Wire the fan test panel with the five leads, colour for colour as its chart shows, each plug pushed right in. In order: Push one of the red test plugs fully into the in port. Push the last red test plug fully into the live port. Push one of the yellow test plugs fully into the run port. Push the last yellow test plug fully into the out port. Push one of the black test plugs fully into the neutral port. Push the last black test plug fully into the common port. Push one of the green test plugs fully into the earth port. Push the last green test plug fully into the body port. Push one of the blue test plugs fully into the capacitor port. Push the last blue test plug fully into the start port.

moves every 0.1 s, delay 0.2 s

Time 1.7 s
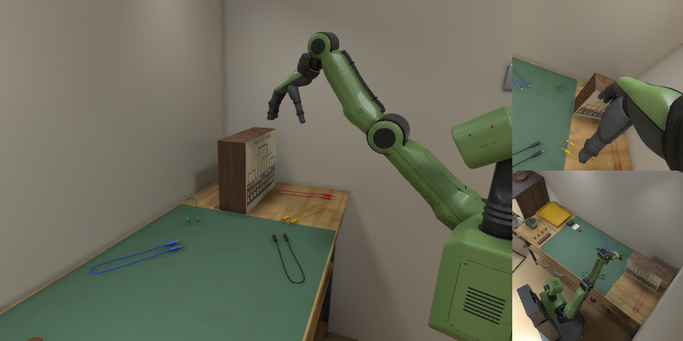C517 R527531481500600500427500569096t515488623i521606624m504606625r487607622e590537446

hold
Rm500498500
Ri498500500m500481499r500489501
Ri496500500m500456485r500458494
Ri495500500m502445462r502437467
Rm502459456r503449447
Ri498500500m502482469r502478457
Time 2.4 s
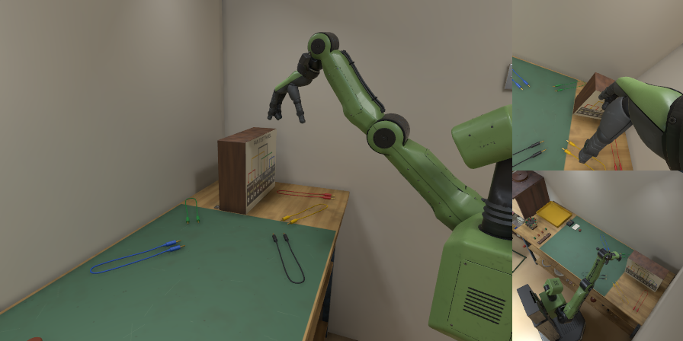C517 R527531481500600500427500569086t515488623i518605624m504572617r487577620e590537446

Rr501496479
Rm500499494r500499493
Rt500501500i500499500m500500495r500500495
R503500503t500509501i500491501
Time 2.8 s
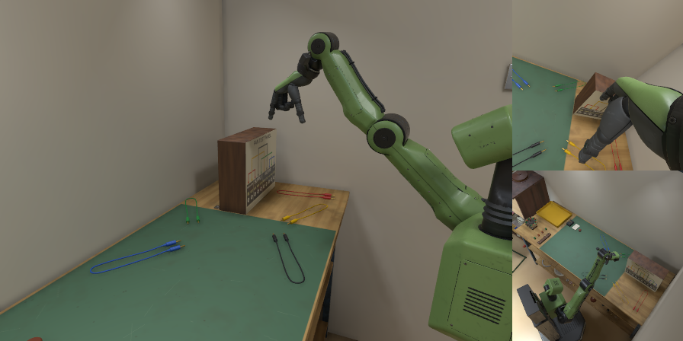C517 R527531481500600500427500569072t515488623i516605624m506543579r490540571e590537446

R508501508499501499500t500513501i500489501
R514502515497501497500t500515501i500485501
R519503519497502496500t500513500i500486500
R522503521496502496500t500513500i500487500
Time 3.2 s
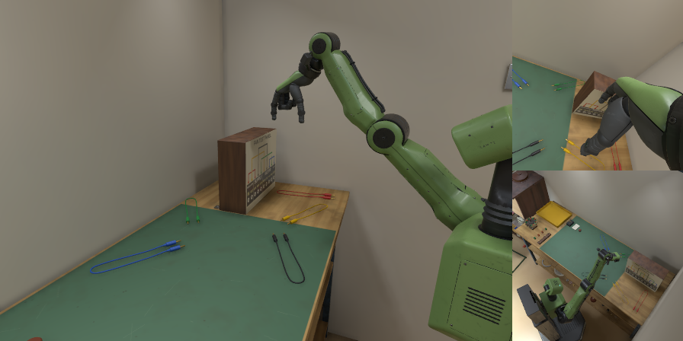C517 R530532484502600498428502569053t515500624i516593625m506544574r490540566e591537448

R524504521496502496500t500514500i500488500
R524505521495501496500t500513500i500488500
R525505519495501496500t500510500i500488500
R523505518495501497500t500509500i500488500
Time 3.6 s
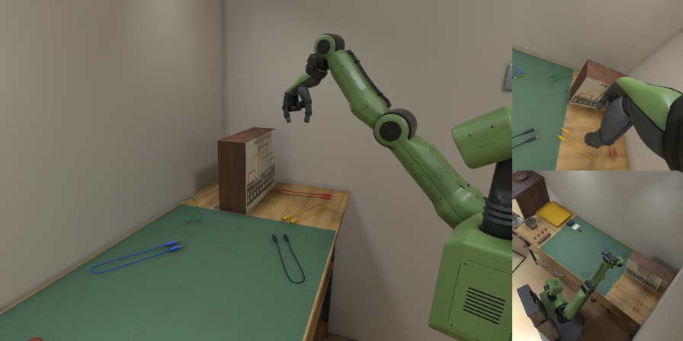C517 R538533491506600493430509570031t515515624i516578625m506544574r490540566e596534450

R522504516495501497500t500509500i500496500
R519504513496501497500t500508500i499495500
R515503509497500498500t500504500e512493503
R509502505498500499500t500504499i500495499e509494500
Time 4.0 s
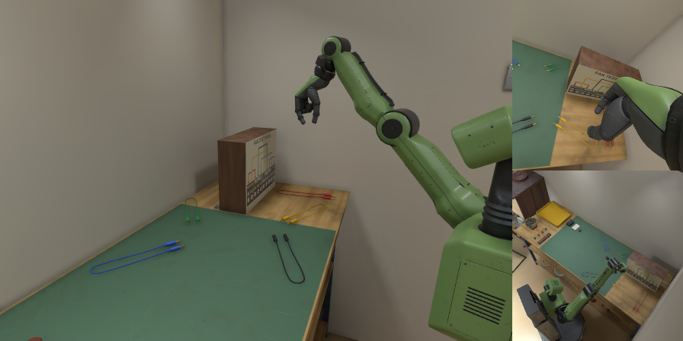C517 R548535498510598486431517571014t515526625i516567625m506543574r490540566e600534456

Rt501516495i502483495m500500498r500500497e504497500
Rt500505499i501494499m500500499r500500499
Rt501510497i502490497m500500498r500500498
Rt499491503i498510503m500500502r500500502
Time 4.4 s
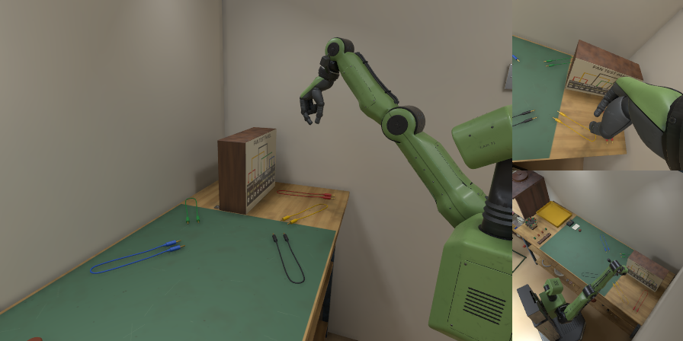C517 R552536500512598484432520570000t516537622i516556623m506544573r490540565e603532457

R500500500
R500499500m500500502
R500494500e500495500
R500487500t500499500i500501500e500486500
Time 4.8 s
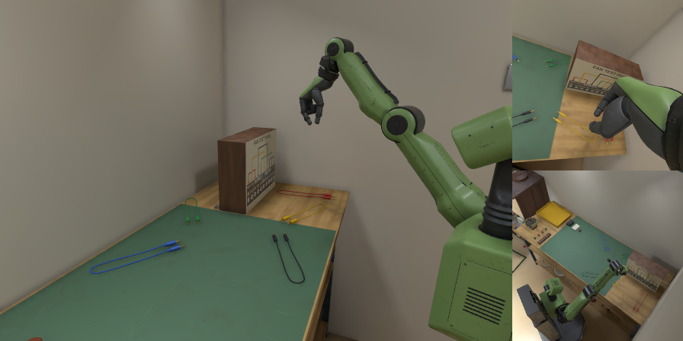C517 R551536500512598484432520570006t515532624i515562625m506544575r490540566e603532457

R500478500e498482501
R500472500e498480502
R499471500e499477501
R499473500e500476499
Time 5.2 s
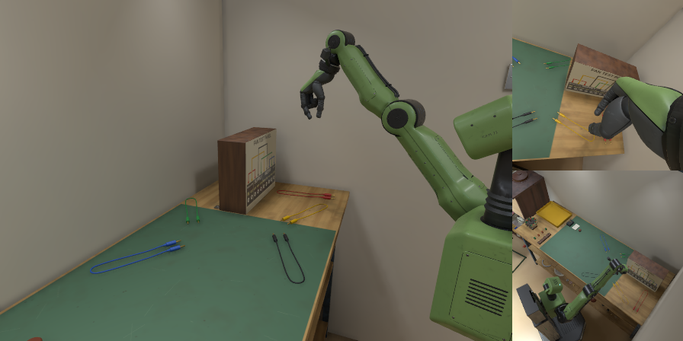C517 R552528500511598484432519570008t515530625i515563625m506544575r490540566e603526457

R499474500e500476499
R499478501e500477500
R499485501e502477498
Re502487498
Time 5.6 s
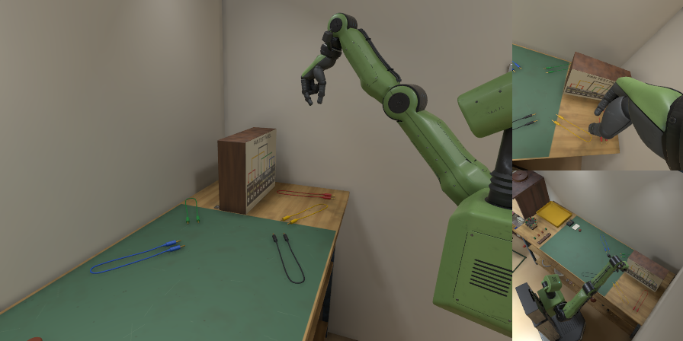C517 R552517500511598484432519571009t515530624i515563625m506544575r490540566e603515457

R500499500
hold
hold
hold
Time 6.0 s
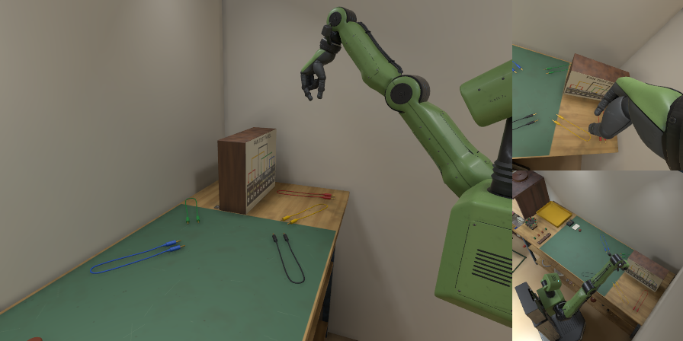C517 R551516500512598484432520570009t515530624i515563625m506544575r490540566e603512457

B500500501
B499500506
B498500514
B497500525
R499499498 B496500535
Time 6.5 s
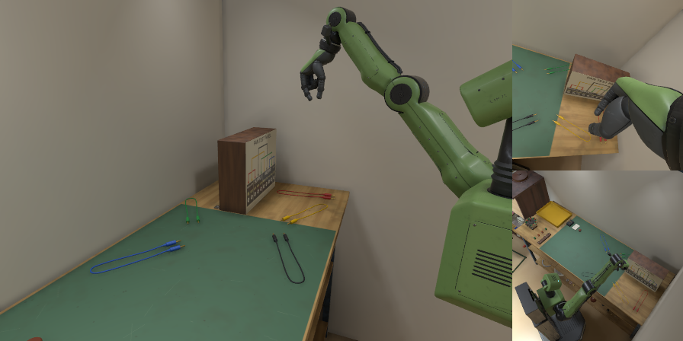C517 R550516499512598484431520569009t515530624i515563625m506544575r490540566e602512456

B495500544
B494500551
R499500499 B493500558
B492500566
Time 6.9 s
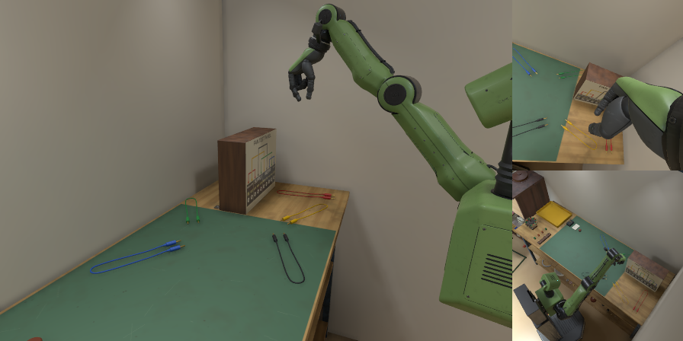C517 R539516489513598485424520562009t515530624i515563625m506544575r490540566e597513453

B491499572
B490499577
B490499581
R500499499 B490499584
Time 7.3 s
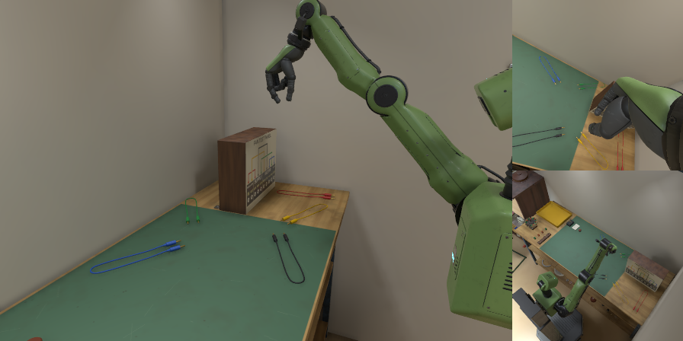C517 R521516467516598488414520547009t515530624i515563625m506544575r490540566e585513443

B489499586
R499500499 B489499586
B489499587
B490499585
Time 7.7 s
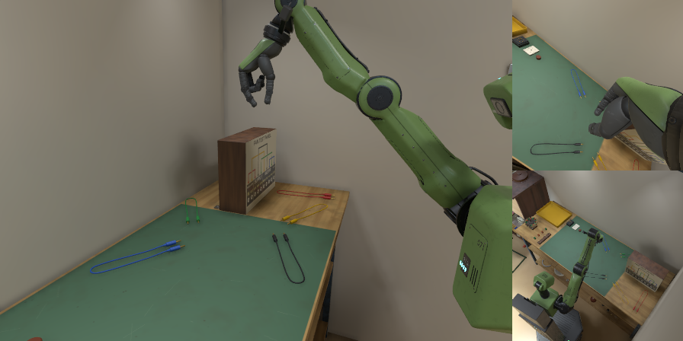C517 R503516431519598493404520522009t515530624i515563625m506544575r490540566e570513424

B490499583
B490499580
B490499575
B491499570
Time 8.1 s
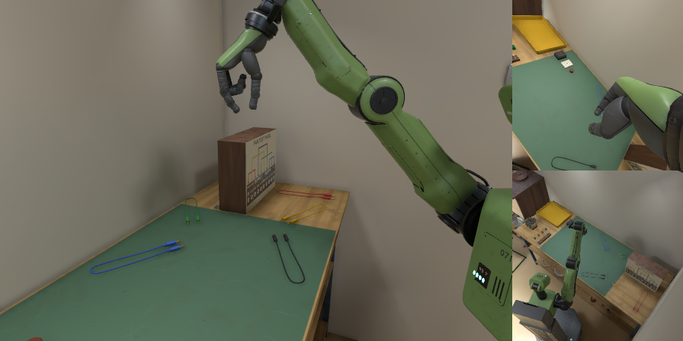C517 R497516401520598497402520501009t515530624i515563625m506544575r490540566e564513410

B492499563
R500500501 B493500557
B494500549
R500499502 B496500540
